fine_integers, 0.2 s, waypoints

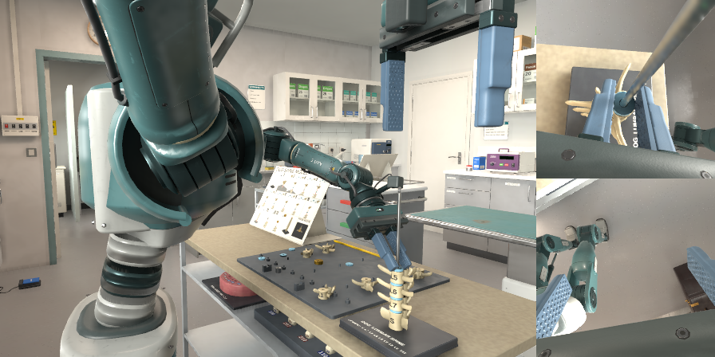R 257 -384 1255, 0 0 -100, 0 -100 0, 110. L 449 -91 1001, 3 -71 -70, -100 -5 0, 20. Base. Camera -1 -672 1233, 31 95 -10, 95 -31 -1
25714,-38384,125532,31411,-1,6,11000,44886,-9125,100095,18039,-17202,7493,2024,0,0,0

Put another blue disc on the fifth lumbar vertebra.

25755,-38394,125549,31414,2,3,11000,44890,-9126,99996,18039,-17203,7494,3224,5,-4,-2
